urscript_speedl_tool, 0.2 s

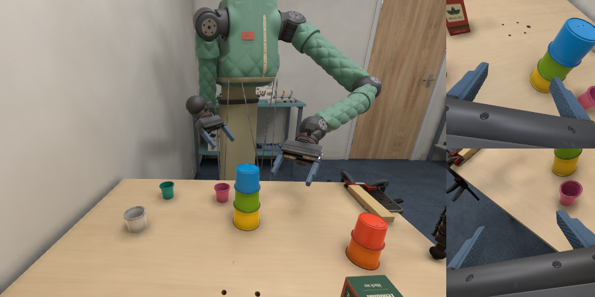R -6 266 793, 56 63 -54, -69 0 -72, 101. L 191 286 525, -53 48 -70, -80 0 61, 92. Camera 426, -1 35 94, 100 2 0

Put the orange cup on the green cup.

speedl(in_tool([0.000, 0.001, 0.002, 0.00, 0.00, 0.00]), a=5) # right
rq_move(20) # right
speedl(in_tool([-0.064, -0.260, -0.075, 0.53, -0.12, -0.31]), a=5) # left
rq_move(49) # left
